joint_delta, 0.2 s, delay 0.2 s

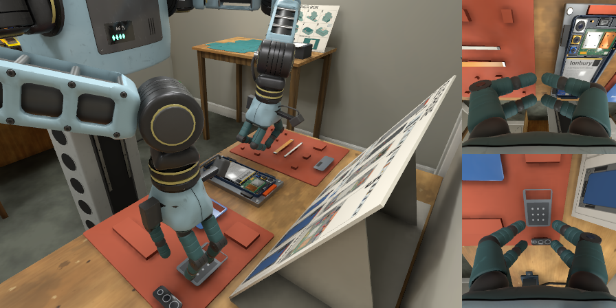R joints 97 63 -116 112 -95 70 -118, 427 -274 64, 0 0 -100, 97 -23 0, 39, tips 19 -28 131, 19 27 131, -19 27 131, -19 -28 131. L joints 90 28 -110 103 -87 74 -28, 391 77 53, -15 3 -99, -20 -98 0, 5, tips 19 11 109, 19 -11 109, -19 -11 109, -19 11 109. Torso joints 678. Base. Camera 625 -497 405, -41 76 -51, 88 47 -2

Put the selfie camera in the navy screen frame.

R500500500499500500500499t500500500i500500500m500500500r500500500 L539814410755344464471499t500500500i500499500m500500500r500500500 B500500500
